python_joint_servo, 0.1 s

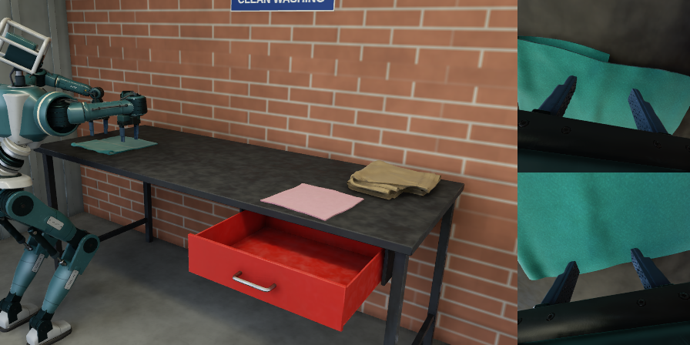R joints 95 30 -93 89 95 -90 -30, 495 -117 856, -2 0 -100, 100 -1 -2, 75. L joints 111 26 -116 89 -69 75 -35, 492 116 855, -2 0 -100, 100 -2 -2, 75. Torso joints 270. Base. Camera -1059 -1895 1377, 81 52 -29, 55 -84 3
right.servo_j([1.652, 0.518, -1.627, 1.553, 1.659, -1.562, -0.528])
right.gripper.move(0.075)
left.servo_j([1.933, 0.450, -2.033, 1.561, -1.209, 1.304, -0.607])
left.gripper.move(0.075)
torso.move(0.270)
base.move(0.000, 0.000, 0.000)

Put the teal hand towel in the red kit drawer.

right.servo_j([1.616, 0.513, -1.637, 1.542, 1.641, -1.541, -0.534])
left.servo_j([1.900, 0.444, -2.044, 1.558, -1.233, 1.275, -0.602])
